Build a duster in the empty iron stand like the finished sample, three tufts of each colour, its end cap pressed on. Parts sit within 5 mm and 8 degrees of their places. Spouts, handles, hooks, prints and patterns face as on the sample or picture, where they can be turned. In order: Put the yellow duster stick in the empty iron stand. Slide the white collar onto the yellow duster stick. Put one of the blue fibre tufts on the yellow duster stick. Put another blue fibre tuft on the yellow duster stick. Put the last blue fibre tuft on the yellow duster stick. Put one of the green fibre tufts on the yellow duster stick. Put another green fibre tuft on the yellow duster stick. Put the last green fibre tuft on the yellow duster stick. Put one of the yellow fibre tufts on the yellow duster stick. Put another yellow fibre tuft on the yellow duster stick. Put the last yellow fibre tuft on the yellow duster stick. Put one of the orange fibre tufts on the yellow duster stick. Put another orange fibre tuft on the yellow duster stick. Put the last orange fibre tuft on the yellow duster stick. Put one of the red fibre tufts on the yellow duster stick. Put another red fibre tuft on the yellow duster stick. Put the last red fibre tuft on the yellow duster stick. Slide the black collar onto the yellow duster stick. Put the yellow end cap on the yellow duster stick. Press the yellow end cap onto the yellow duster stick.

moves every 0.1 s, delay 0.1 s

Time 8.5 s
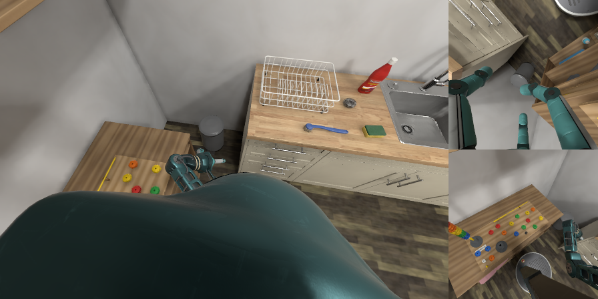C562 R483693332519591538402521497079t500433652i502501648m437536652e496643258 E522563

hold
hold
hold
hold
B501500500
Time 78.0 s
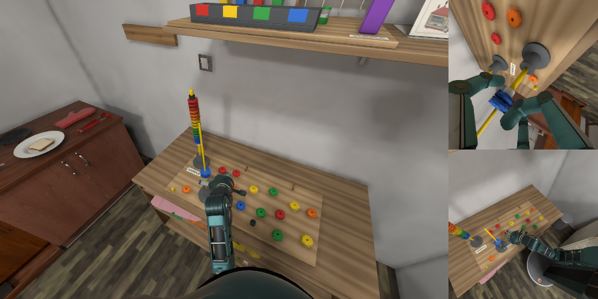C544 R491661355470577556432524431064t500457644i481489599m451528652e504649252 E523545

R540540492500509499500
R543537492500510499500
R545534492500510499500
R542532494499510499500
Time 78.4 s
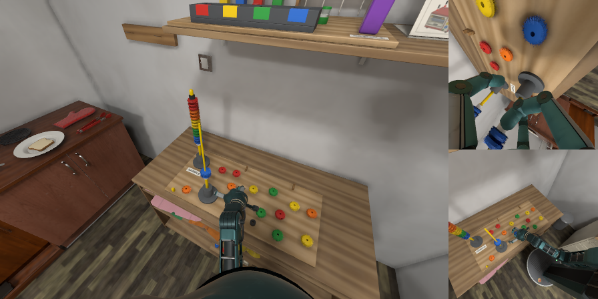C544 R508678351478577560424524440064t500457644i481489599m451528652e505649241 E523545

R535532495499509499500
R522527498
R511521499500502500500
R504511499
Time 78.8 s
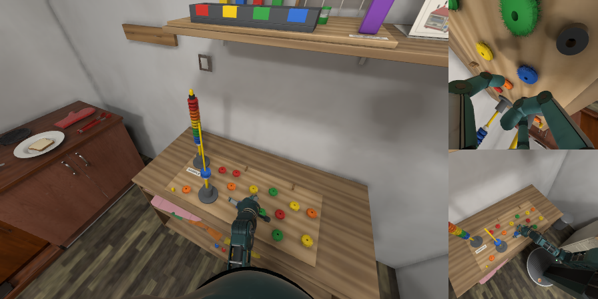C544 R522691349485578561418524449064t500457644i481489599m451528652e504649240 E523545

hold
hold
hold
R499505501
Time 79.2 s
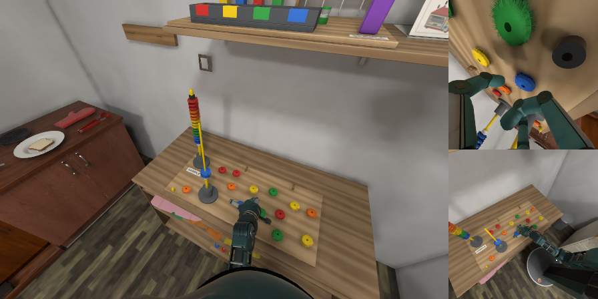C544 R524694349485578561417524449064t500457644i481489599m451528652e505649240 E523545

R499511501
R499515501
R499516500
R500515500
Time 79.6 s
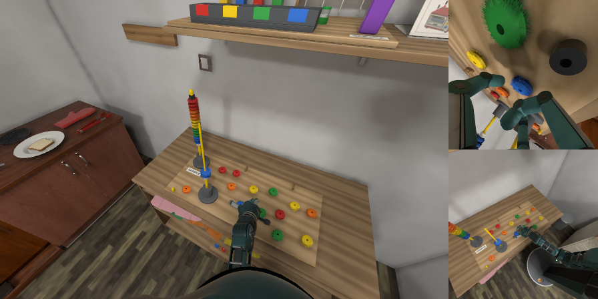C544 R523698349485578561417524449064t500457644i481489599m451528652e505649240 E523545

R500512500
R500506500
hold
R500500500
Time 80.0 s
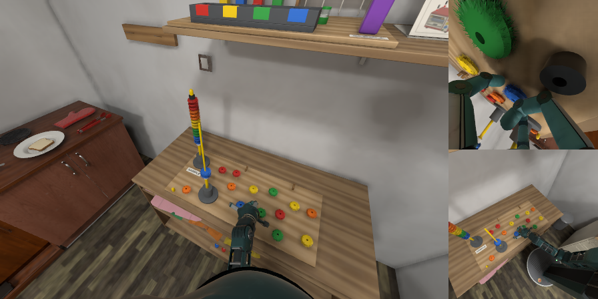C544 R523703349485578561417524449064t500457644i481489599m451528652e505649241 E523545

hold
Rt500506499m508496500
Rt500511499
Rt500511499m507496500
Rt500508498m506496500
Rt500506498m506496500
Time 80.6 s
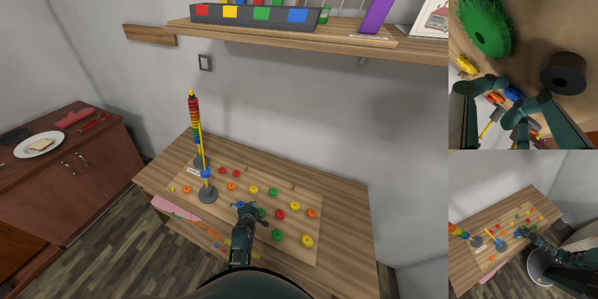C544 R523703349485578561417525449053t500466643i481489599m458524652e505649241 E523545

Rt500505498m506497500
Rt500505498m506496500
hold
hold
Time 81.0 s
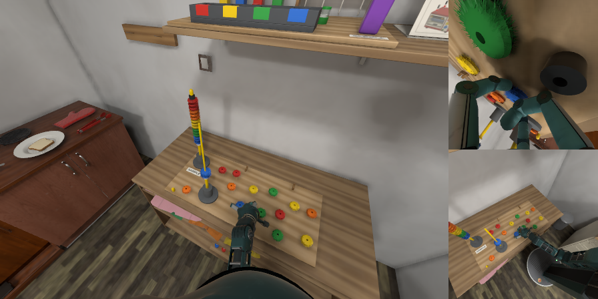C544 R523703349485578561417524449048t500470642i481489599m461523653e505649241 E523545

hold
R501492501t500502499
R501482503499501499500
R502468508499500499500
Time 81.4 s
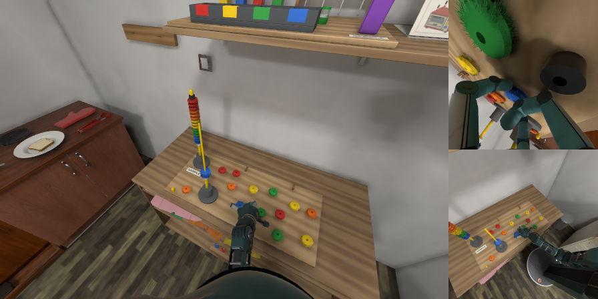C544 R523702349485578561417524449048t500471641i481489599m460523653e505649241 E523545

R501459511
R499452513500496501500
R494449513499493501500
R491447513499490501500
